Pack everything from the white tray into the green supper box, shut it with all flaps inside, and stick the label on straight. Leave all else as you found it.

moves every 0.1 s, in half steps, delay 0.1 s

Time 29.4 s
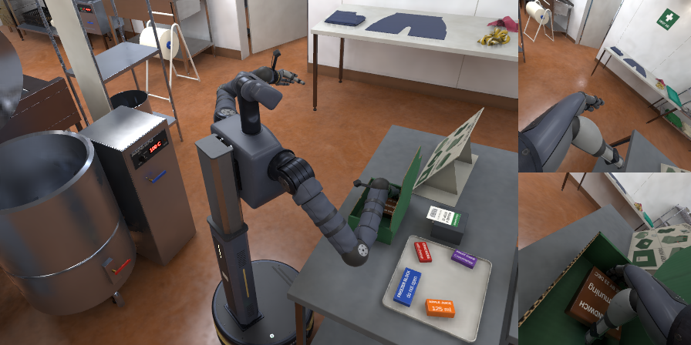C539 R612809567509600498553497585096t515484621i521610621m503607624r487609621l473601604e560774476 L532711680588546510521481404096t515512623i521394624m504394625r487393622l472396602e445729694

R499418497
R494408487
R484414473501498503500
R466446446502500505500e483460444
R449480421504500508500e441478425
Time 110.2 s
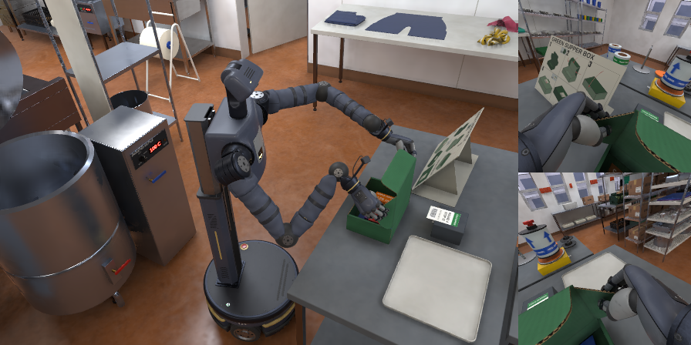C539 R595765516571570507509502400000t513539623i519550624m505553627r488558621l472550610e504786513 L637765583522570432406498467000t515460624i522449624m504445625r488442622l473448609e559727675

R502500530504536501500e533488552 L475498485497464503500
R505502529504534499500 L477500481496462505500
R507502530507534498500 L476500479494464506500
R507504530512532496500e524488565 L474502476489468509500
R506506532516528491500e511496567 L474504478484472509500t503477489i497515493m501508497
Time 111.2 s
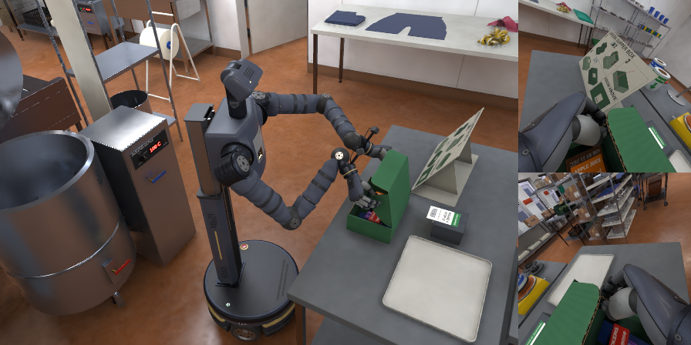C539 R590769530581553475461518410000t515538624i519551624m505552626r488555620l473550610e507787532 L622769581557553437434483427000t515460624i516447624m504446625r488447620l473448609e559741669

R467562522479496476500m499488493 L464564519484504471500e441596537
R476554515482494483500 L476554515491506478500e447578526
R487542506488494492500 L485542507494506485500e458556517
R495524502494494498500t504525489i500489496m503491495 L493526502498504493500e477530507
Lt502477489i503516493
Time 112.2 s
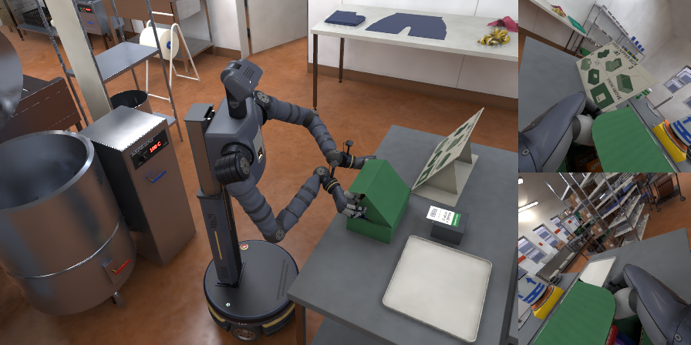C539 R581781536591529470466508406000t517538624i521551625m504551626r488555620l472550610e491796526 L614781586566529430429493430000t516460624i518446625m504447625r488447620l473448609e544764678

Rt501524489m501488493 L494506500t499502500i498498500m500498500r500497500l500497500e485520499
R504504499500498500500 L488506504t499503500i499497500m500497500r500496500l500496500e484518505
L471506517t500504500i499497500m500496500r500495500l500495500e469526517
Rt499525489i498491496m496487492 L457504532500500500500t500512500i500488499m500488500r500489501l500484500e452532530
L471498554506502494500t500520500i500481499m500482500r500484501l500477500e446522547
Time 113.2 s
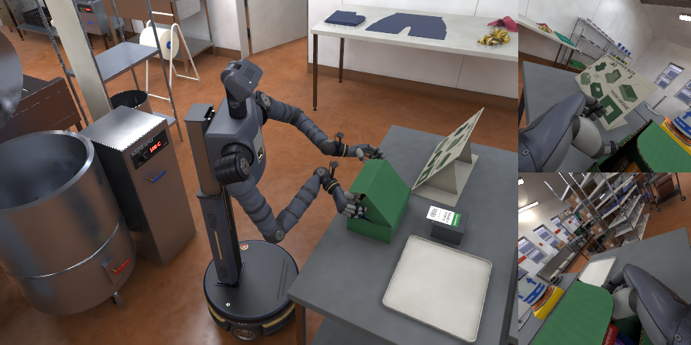C539 R581781535591529470466508406000t517538624i522551625m508551625r488555620l472550610e491796526 L610778605562534429422512438058t515490625i518417625m504418625r488418622l472415609e528769694

L510470501530518491500l500499500
L508472501530518493500
L510470501530520491500
Rm497486492 L510470501530520491500
L508470501530520491500
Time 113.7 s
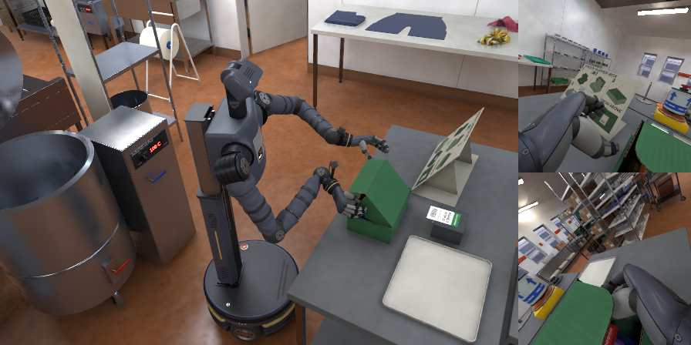C539 R581781535591529470466508406000t517538624i522551625m508551625r488555620l472550610e491796526 L612770605553550431415535460060t515491625i521416625m504416625r488415622l472413609e531757700

L508470501528520493500
L508470501528520493500
Rm499487493 L510472501530520491500
L511470499530518491500
L509470499530518491500e514448507
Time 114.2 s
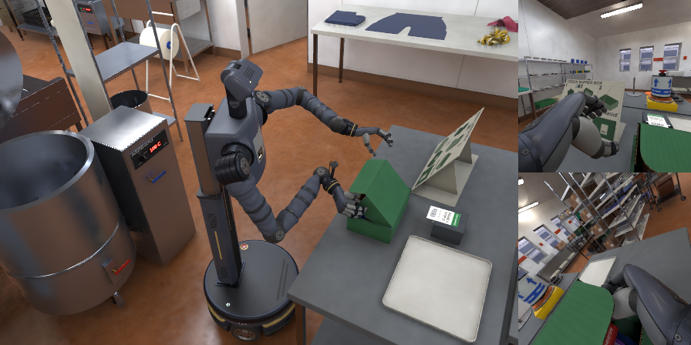C539 R581781535591529470466508406000t517538624i521551625m507551626r488555620l472550610e491796526 L614762606545565438414549489060t515491625i521416625m504416625r488415622l472413609e534746704

Rm497485491 L507470498530520493500
L509470499530520493500
L507472498530520493500
Rm499487493 L506476496530520493500
L499482485528520497500
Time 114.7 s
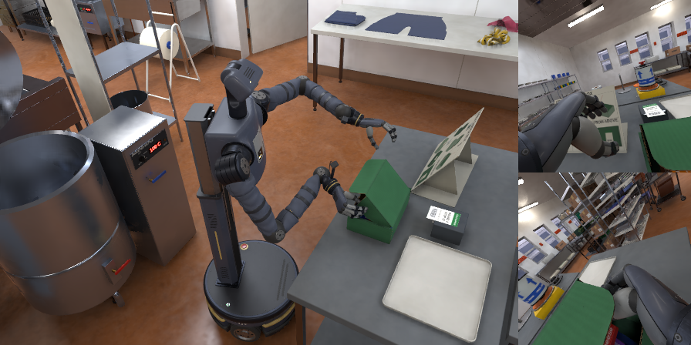C539 R581781535591529470467508406000t517538624i521551625m505551625r488555620l472550610e491796526 L616755605540578451418554520060t515491625i521416625m504416625r488415622l472413609e538732705

L492488474529522502500
Ri499491496m497485491 L487496464529522508500
L482502454528520512500
L481506451527520514500
Rm499487492 L479508450527520514500e535454455
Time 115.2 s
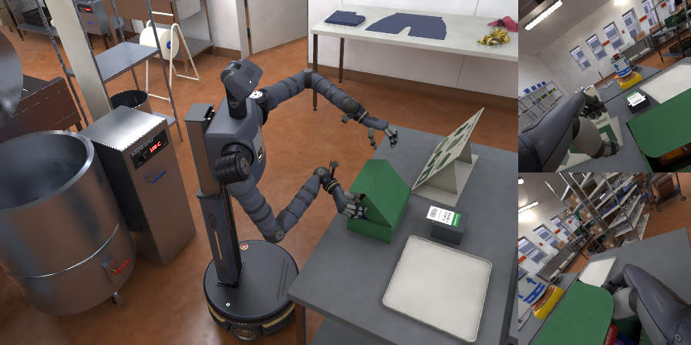C539 R581781535591529470466508406000t517538624i522551624m506551625r488555620l472550610e491796526 L612754597527591467423541549060t515491625i521416625m504416625r488415622l472413609e545720699

L477508450527520514500e535456448
L477508450526520515500
L479510450526520515500
L481514456525518515500
L488520468519510513500
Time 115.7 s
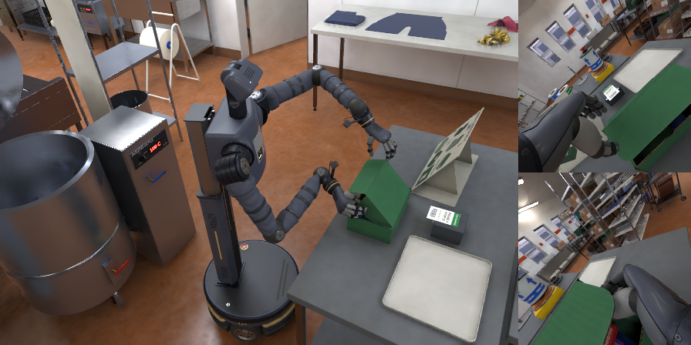C539 R581781535591529470467508406000t517538624i522551624m505551625r488555620l472550610e491796526 L605757584509599488431515571060t515491625i521416625m504416625r488415622l472413609e554710684

L494524481514504509500
L497526490510502508500
L498522493508500507500
L499514496504500506500
L501506498501500503500
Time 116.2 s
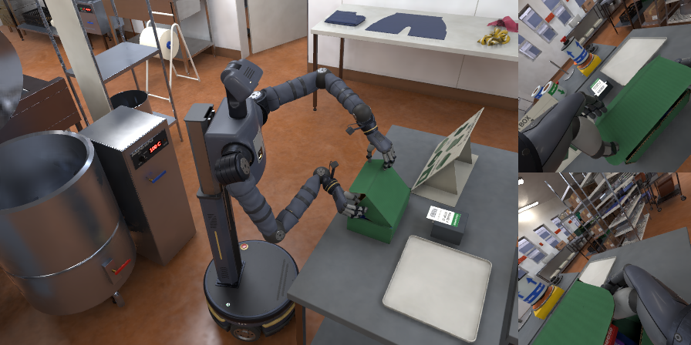C539 R581781535591529470467508406000t517538624i522551624m505551625r488555620l472550610e491796526 L603763580500600500433500574060t515491625i521416625m504416625r488415622l472413609e559709674

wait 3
R501504503t500519493i499494498m500490495
R499504502501500503500t500506498i500498499m500497498
R496504505t500499500i500501500m500501500r500501500l500501500e492504512
R489502509t500498500i500502500m500502500r500503500l500503500e481510519
R470502519t500497500i500503500m500503500r500504500l500504500e469514528
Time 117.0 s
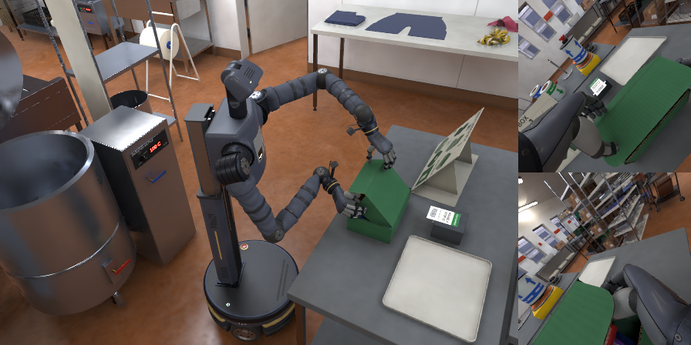C539 R581782536591530470466508406001t517537624i522553625m506553626r488555620l473550610e491796527 L603763580500600500433500574060t515491625i521416625m504416625r488415622l472413609e559709673

R453500526t500496500i500503500m500503500r500505500l500505500e453518532
R440496507493496502500t499495500i500508500m499509499r500506501l500514500e440518513 L497498501
R437494480484494505500i499508500m498509499r500503501l500512500
R448494459478490507500t498498500i499505500m498506499r499502501l499508500
R466494452475484511500m499501500l500502500
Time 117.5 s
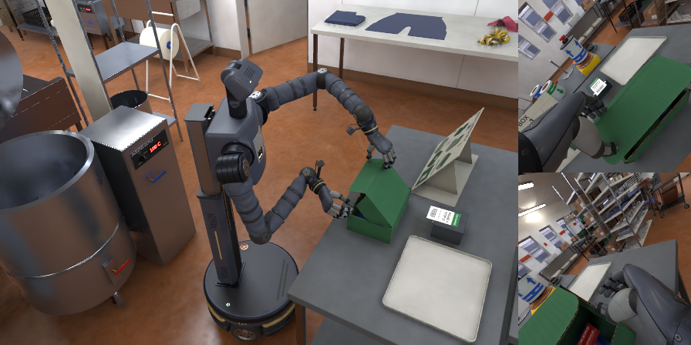C539 R566781537591530471470499405016t516531624i521562625m505563625r488562621l473564610e478801530 L603763580500600500433500574060t515491625i521415625m504416625r488415622l472413609e559709673

R484500467473478510500
R498504487475476511500r500501500e461498459 Li501502501
R506504496477476511500e467496467
R507504498477474511500
R506506496477474511500
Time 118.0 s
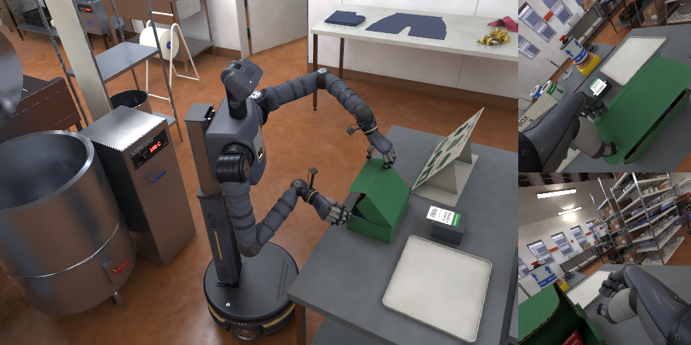C539 R564781531592535484493474404017t515531624i521562625m504563625r487563621l473565610e467800514 L603763580500600500433500574060t515491625i521415626m504416625r488415622l472413609e559709674

R506506494477474511500
R506504496477474511500 Li500502499
R506502496479474512500
R508504496478474514500
R508504496477474511500
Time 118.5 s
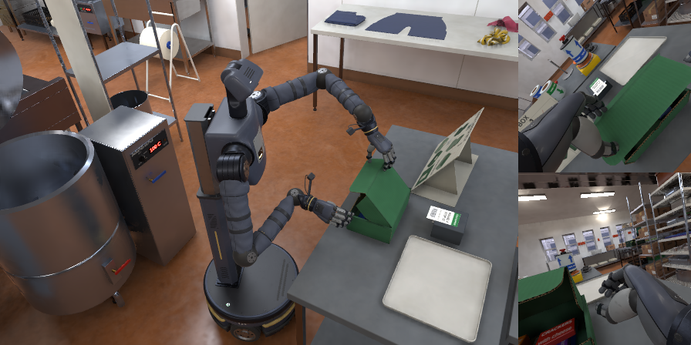C539 R566783530590544498520455413017t515531624i521562625m504563625r487563621l473565610e463794499 L603763580500600500433500574060t515491625i521415625m504416625r488415622l472413609e559709674

R506504496477474511500
R506504496477474511500e502462444 Li500502500
R507504498477474511500
R508502496477474511500
R508502496478476514500
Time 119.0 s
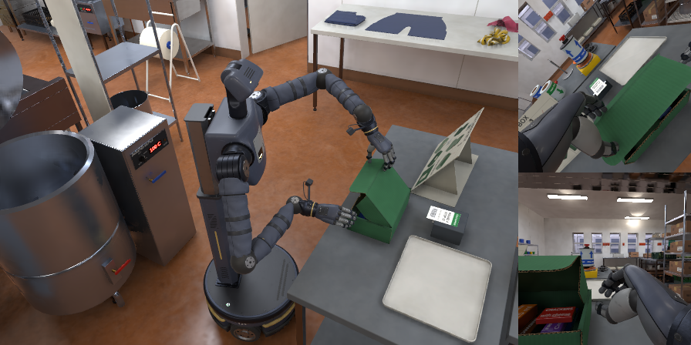C539 R568785530584554508543442431017t515531624i521562625m504563625r487563621l473565610e463785484 L603763580500600500433500574060t515491625i521415625m504416625r488415622l472413609e559709673

R508504496478476514500
R507504498477474511500
R507502498477474511500
R507502498479474512500e512450460
R508504496479474512500 Li500503501
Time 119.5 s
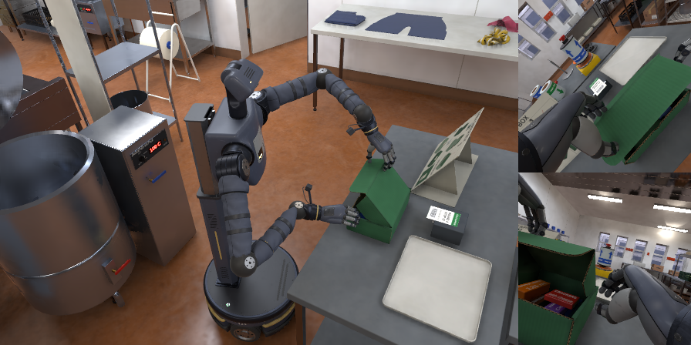C539 R570786529573567515566437460016t515531624i521562625m504563625r487563621l473565610e464774472 L603763580500600500433500574060t515491625i521415625m504416625r488415622l472413609e559709673

R508504496477474511500
R507504498476474513500
R507504498476474513500
R509502499477474511500 L497502497
R509502499479474512500 L488502481498500499500i500502500
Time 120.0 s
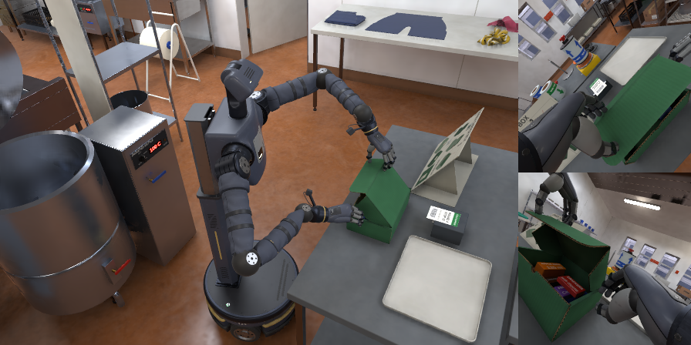C539 R571788529560579515580440493016t515531624i521562625m504563625r487563621l473565610e468761464 L603763580500600500433500574060t515491625i521416626m504416625r488415622l472413609e559709673

R509504499479474512500 L475502462i500502499
R510510501480478510500 L465502448497500497500e510488465
R513514506484482509500 L461502442497498497500e510492465
R515522512492488506500 L461502442495498496500e510500463
R516528516 L462504445494500494500i500501500e509498461
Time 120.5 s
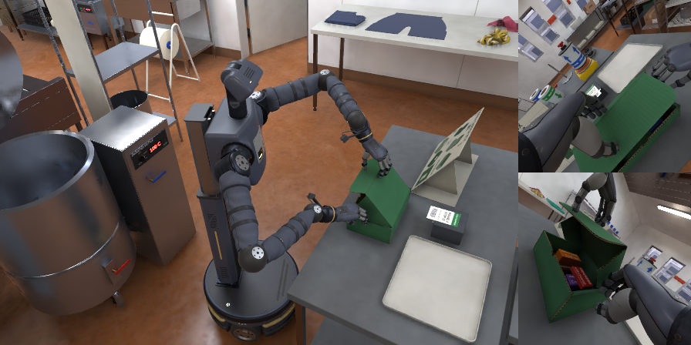C539 R574791529549586512584450520016t515531624i521562625m504563625r487563621l473565610e474752460 L595763567502600497432504573059t515491625i521417625m504416625r488415622l472413609e561708667

R509528510 L463504447492500491500e508500465
R501524503 L466504450491500490500t500500499e508510471
R498524499 L471506456490500492500
L479508463490500492500
Ri500497500 L492506480i501500500
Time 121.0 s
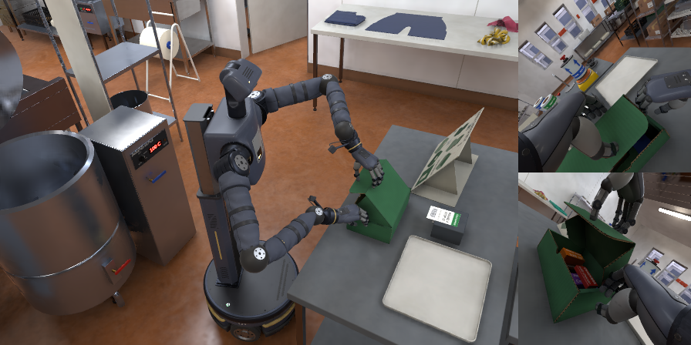C539 R575794531550585513583448521018t515531624i521565625m504563625r487563621l473565610e476756462 L585764554510599489433515573060t515491624i521417625m504416625r488415622l472413609e563710658

Ri500496500 Lt500499500
R503522499
Ri501496500
Li500500501
Ri501495500
Ri500495500 L506504500t500499501
L511506499i500501500
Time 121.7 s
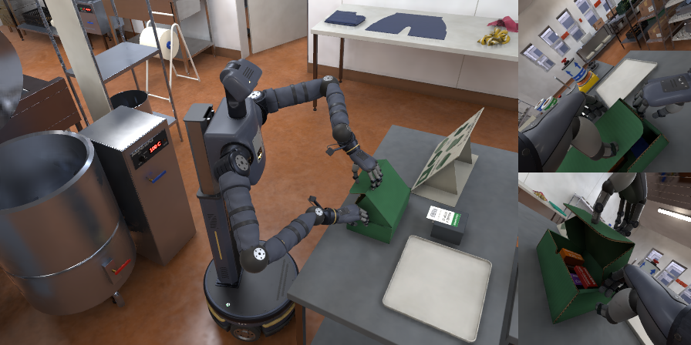C539 R576794531551585513583448521017t515531624i521564626m504563625r487563621l473565610e475756462 L585764552512599487433517572060t515491624i521415625m504416625r488415622l472413609e563711657

L511508499500500500500
Ri500495499 L508506501
hold
hold
Ri500495498 L510512497495500496500
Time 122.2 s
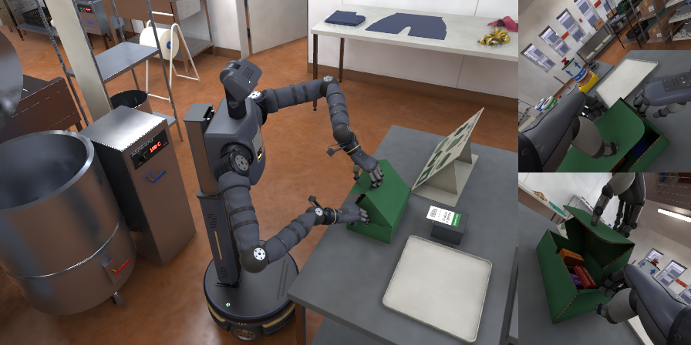C539 R576794531551585513583447521017t515531624i521563626m504563625r487563621l473565610e475756462 L585765552512598487433517572060t515491625i521415626m504416625r488415622l472413609e563711657

L512522496491500490500
Ri500494498 L512528496489502490500r500503500l500502500
L510532497489502490500t500494500i500503500m500502500r500506500l500506500
L507536498489500490500l500505500
L507538498488500492500i500504500m500502500e498540506
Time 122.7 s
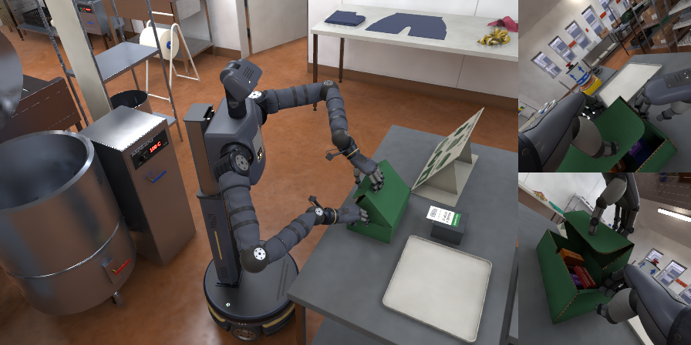C539 R576794531551585513583448521017t515531624i521563625m504563625r487563621l473565610e476756462 L587769551519596480435528571060t515491625i521415626m504416625r488418622l473416609e564718659

L507542498490500492500t500495500m500502500r500502500l500502500
Ri500493499 L507546498491500490500t500494499i500505499m500503499r500502500l500502500
L504542499491500490500r500502500l500502500
L501536503489500490500t501497500i500503500m500501500
L499532504489500490500t501498500i500501500
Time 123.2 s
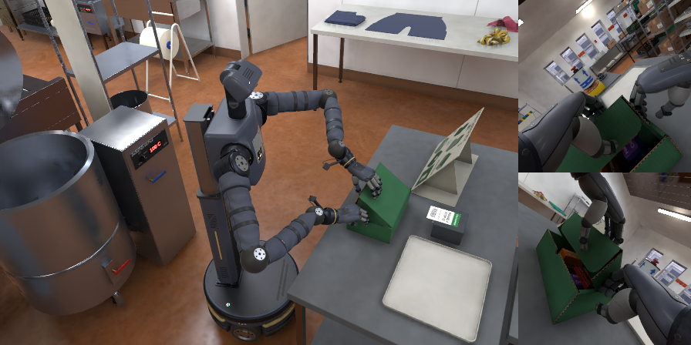C539 R576794531551585513583448521017t515531624i521563626m504563625r487563621l473565610e476756462 L588779551528592471438540568054t515488624i521418625m504420625r488422622l473421609e563731662

Ri500492498 L498530506488500492500t501499500
L498526506488500492500t501499500i499500500m500499500
L496524505491500490500t500499500
L494520506494500494500t500499500
L493516508t500499500i500501500
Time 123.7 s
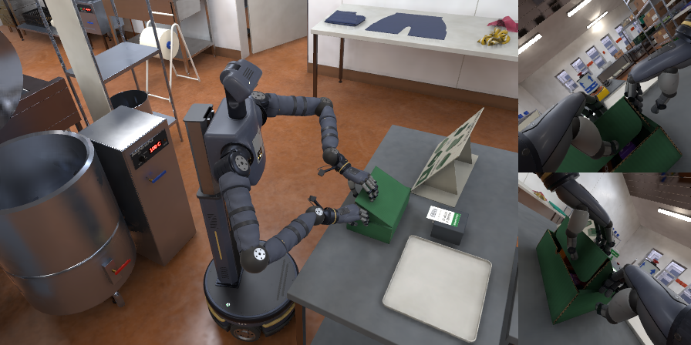C539 R576794531551585513583448521017t515531624i521563626m504563625r487563621l473565610e476756462 L586785552536585461443553563057t516490624i521417625m504418625r488423622l473421609e559743666

L494510506502500505500e501490504
Ri500492497 L492508506509500510500t499498500
L489510507511500510500r499500500
L487516508509500510500
Ri499492498 L486526510t500501500i501500500m500499500r500493500l500492500
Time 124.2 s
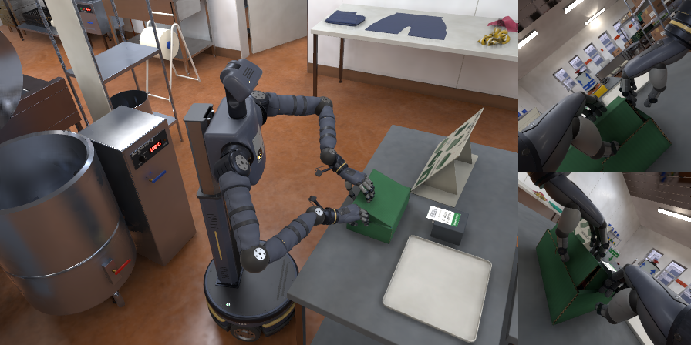C539 R576794531551585513583448521017t515531624i521563625m504563625r487563621l473565610e476756462 L583787555532588465441548565059t515490624i521416625m504417625r488422622l473421609e559742667

L486538510500500500500
L491540508497500497500m500499500
Ri500491498 L496534505495500496500
L499530502497500497500i499501501
L502528501497500497500m500503500e491520501
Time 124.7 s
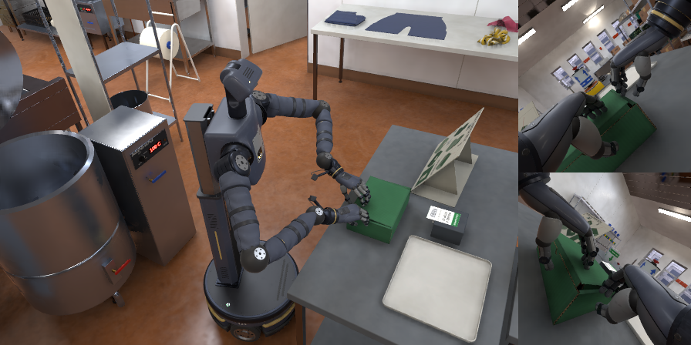C539 R576794531551585513583448521017t515531624i520563625m504563625r487563621l473565610e476756462 L579795557533587464441549564061t515490624i522415625m504413625r488415622l473413609e556748669

Ri500491498 L503520499
Lm500504500
hold
Ri500491498 Lm501505500
R499520497t500495500i500496499m500505500r500505500l500505500 L504502501i500502499
R492498491i500497499 L506484506499504502500m501506499
